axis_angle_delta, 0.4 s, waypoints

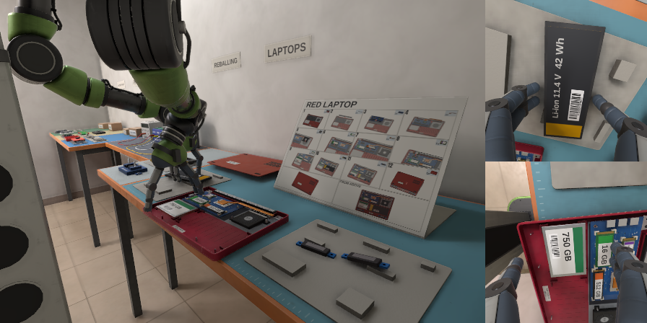R 214 28 839, 1 0 -100, 100 4 1, 126, tips 0 -75 145, 12 74 147, -12 74 147. L 370 240 825, -3 0 -100, 98 19 -3, 79, tips 0 49 146, 12 -47 147, -12 -48 147. Base. Camera -71 -600 1089, 62 75 -24, 76 -65 -5

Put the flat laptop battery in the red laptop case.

right rotation: -0.06 -0.99 -0.14 0.2; thumb: 0.0 0.0 0.1; index: 0.0 0.0 0.0; middle: 0.0 0.0 0.0
left position: 0.0 0.0 0.0; rotation: -0.75 -0.66 0.00 0.5; gripper: 5.3; thumb: 0.0 -0.7 0.0; index: 0.0 0.7 0.0; middle: 0.0 0.6 -0.1
base: 0.0 0.0 0.0
